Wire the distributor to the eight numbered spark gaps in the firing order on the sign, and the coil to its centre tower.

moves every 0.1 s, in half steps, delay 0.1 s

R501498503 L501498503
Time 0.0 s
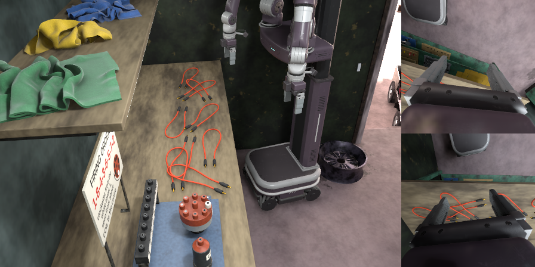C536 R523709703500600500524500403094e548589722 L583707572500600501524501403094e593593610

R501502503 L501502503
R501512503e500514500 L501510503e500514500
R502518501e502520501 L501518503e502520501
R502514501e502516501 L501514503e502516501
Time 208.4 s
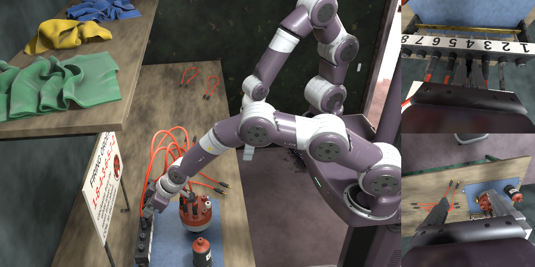C536 R522691481487599499507499400094e570581497 L440718439443582508487500401014e523626424

L501520498500500496500
L503502499499500497500
L503498499
L503498499500500500500
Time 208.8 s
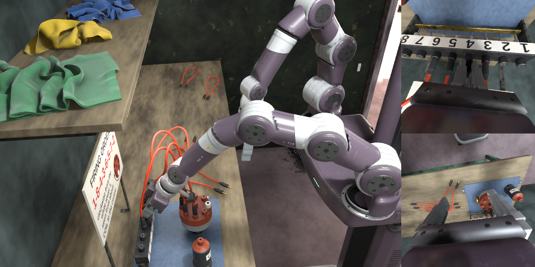C536 R521692481488599499507499400094e570581497 L440718439443582508486500401014e524625424

hold
hold
L503498499500500500510
hold
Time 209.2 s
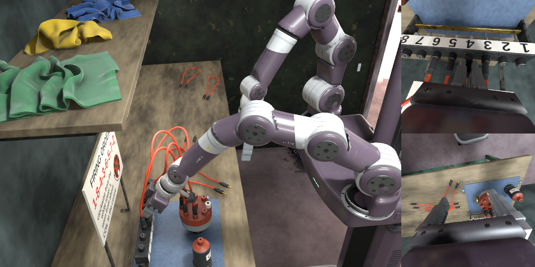C536 R521692481488599499507499400094e570581497 L440718439443582508486500401014e524624424

hold
hold
L504496500
L512484499
L521470497
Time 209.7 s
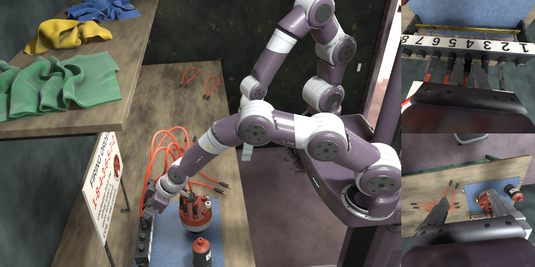C536 R521692481488599499507499400094e571581497 L440718439443582508486500401024e524624424

L532462494498500499500
L541464489497502496500
L545474482495504493500
L543484476492506489500
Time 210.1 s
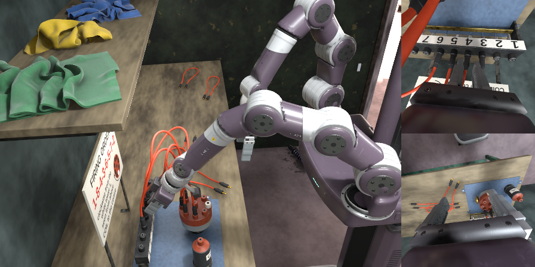C536 R521692481488599499507499400094e571581497 L446711437444582508486499401024e528616423

L542494474493506488500
L538498472495508487500
L537502469495508487500
L537502471497510487500
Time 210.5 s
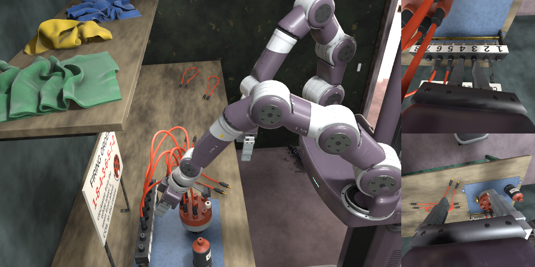C536 R521692481488599499507499400094e570581497 L454709432451587506481496402024e531609421

L539502470497510487500
L543502468497510487500
L547502463498512490500
L551502460498514490500
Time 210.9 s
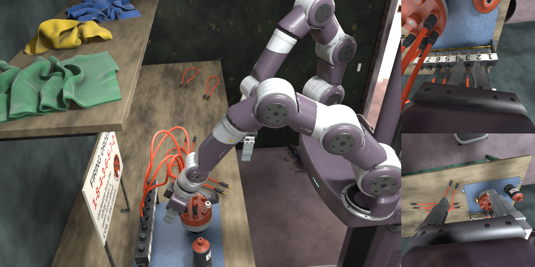C536 R521692481488599499507499400094e570581497 L462710426459591508473496404024e533606416

L558500455497516487500
L567498450497518487500
L577498442496520489500
L584496439495520488500
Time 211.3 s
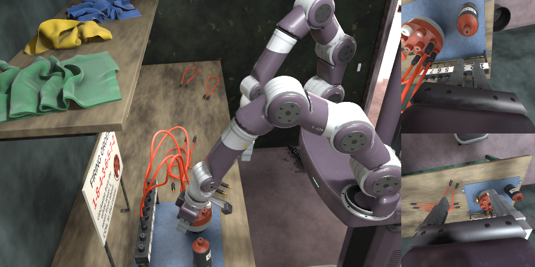C536 R521692481488599499507499400094e570581497 L474710417468594511462498407024e537602410

L587492440496520489500
L585486446500518491500
L578482454503516495500
L572478462503514499500
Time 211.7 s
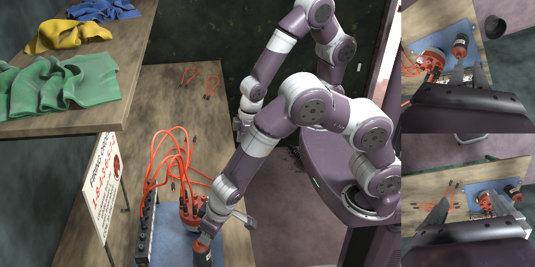C536 R521692481488599499507499400094e570581497 L492708404476596514450500414024e545596402

L567472468503510504500
L562468475504506504500
L557466479505506507500
L552468481505504509500
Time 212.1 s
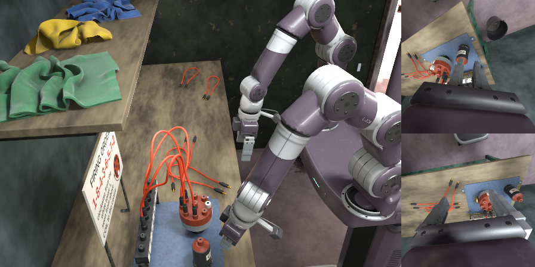C536 R521692481488599499507499400094e570581497 L506703397475595519443502418024e557590398

L541476485502502510500
L529484490501500507500
L516490495501500503500
L505496498
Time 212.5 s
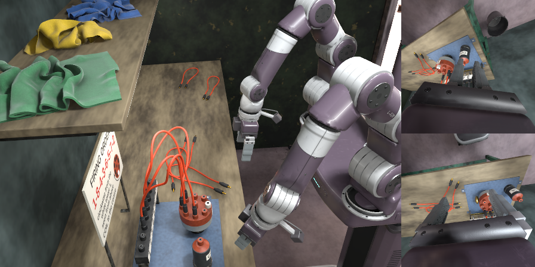C536 R521692481488599499507500400094e570581497 L514698394468592522442500419024e568587397

hold
hold
hold
B500497500
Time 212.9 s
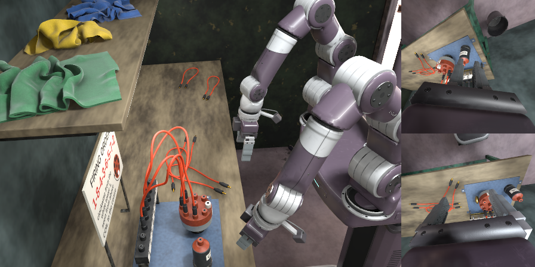C536 R521692481488599499507500400094e570581497 L515697394468592523442500419024e569587397

B500493500
B500488500
B500483499
B500477499
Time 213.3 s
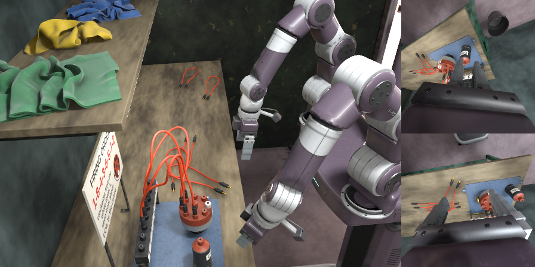C536 R521692483488599499507500400094e570581500 L515697396468592523442500419024e569587400

B500472499
B501468499
B501464499
B500459499
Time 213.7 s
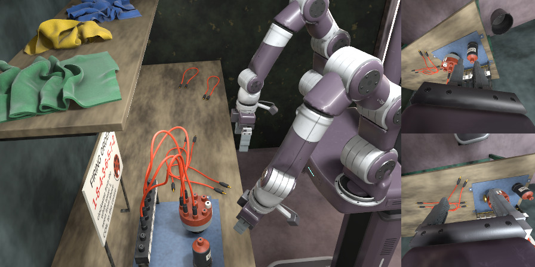C536 R520692495488599499507500400094e569581511 L514697408469592523441500419024e567587411

B500455499
B501451499
B501446499
B500443498
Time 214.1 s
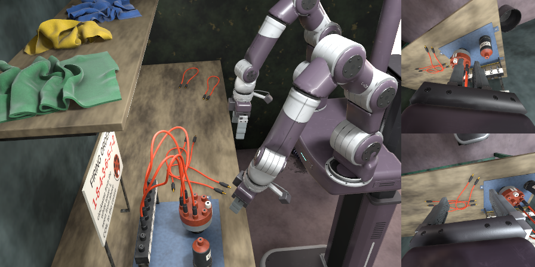C536 R519692514488599499507500400094e568581530 L512697427469592523441500419024e566587430

B500440498
B501437498
B501434498
B501432498
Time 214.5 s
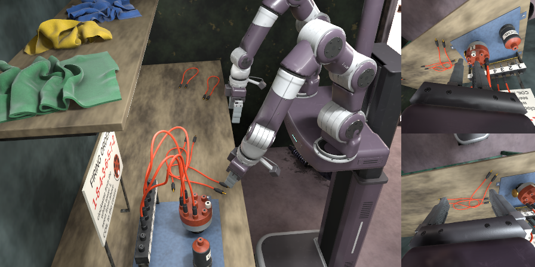C536 R517692540488599499506500400094e566581556 L510697453469592523441500419024e564587456

B500430498
B501428498
B501426498
B501425498
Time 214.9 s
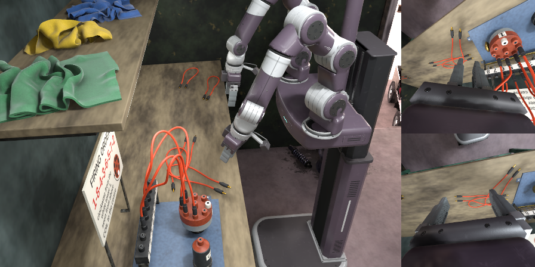C536 R515692571488599499505500400094e564581586 L507697484469592523440500420024e561587486

B500424498
B501424498
B501424498
B501424498
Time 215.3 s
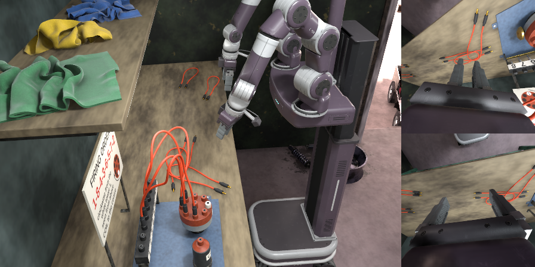C536 R513692604488599499505500400094e563581619 L505697517469592523440500420024e559587519

B501425498
B501426498
B500427498
B500428499
